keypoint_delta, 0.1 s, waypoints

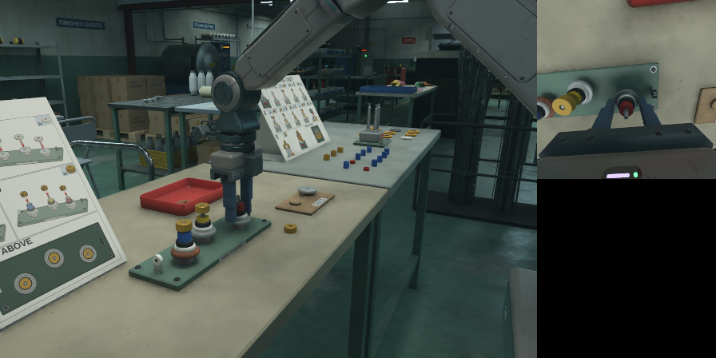R -56 279 759, 0 100 -1, 47 1 88, 44. Base. Camera 326, 0 27 96, 100 0 0

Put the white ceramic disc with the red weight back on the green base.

R500496500500500500500500500 B500500500
